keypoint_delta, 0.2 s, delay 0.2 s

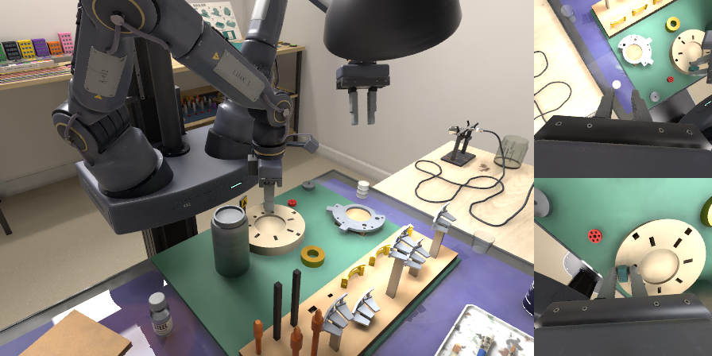R 4 442 644, -1 100 0, 5 0 -100, 21. L 223 291 762, 4 90 -42, -100 0 -9, 28. Base. Camera 488, 0 51 86, 100 0 0

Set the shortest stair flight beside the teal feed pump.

R508456483498500519504500481 L500500500 B500500500
